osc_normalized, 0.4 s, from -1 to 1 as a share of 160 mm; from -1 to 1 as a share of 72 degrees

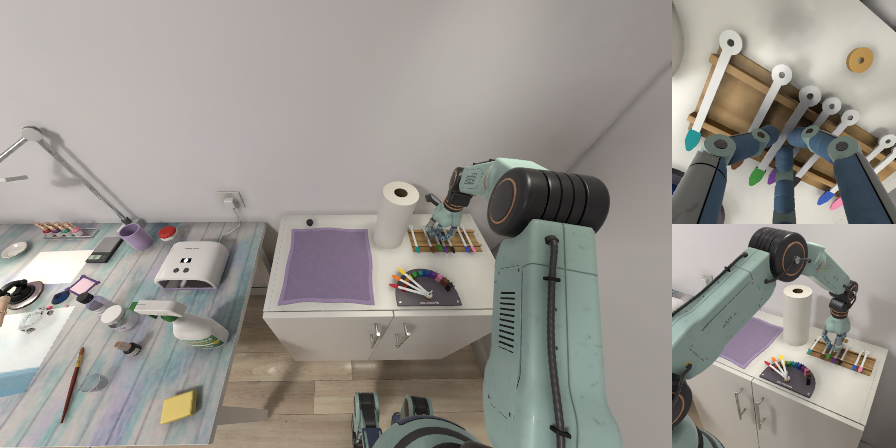R 588 -131 34, 1 0 -100, 9 -100 1, 10, tips 0 -14 147, 10 7 146, -11 7 147. Base. Camera 51 215 697, 65 4 -76, 6 -100 0

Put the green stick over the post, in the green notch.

[-0.203, -0.034, 0.220, 0.000, 0.005, 0.458, 1.00, 0.000, 0.000, 0.000, 0.000, 0.000, 0.000, 0.000, 0.000, 0.000, 0.000, 0.000, 0.000]
